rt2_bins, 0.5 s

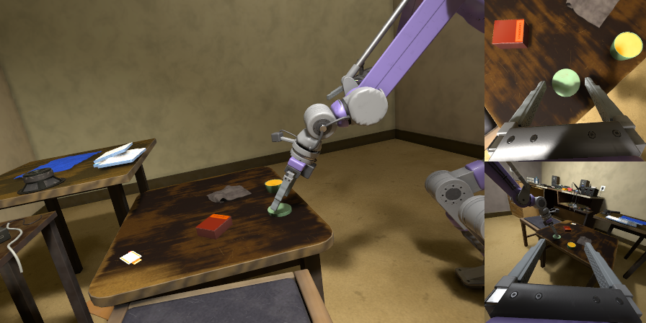R 431 -244 250, 62 77 -17, 78 -62 7, 80. L 668 132 40, 49 -17 -85, -32 -95 0, 80. Camera 613 852 363, 19 -94 -27, -98 -15 -16

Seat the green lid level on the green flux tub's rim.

0 128 128 128 128 128 128 0 132 126 111 128 128 128 0
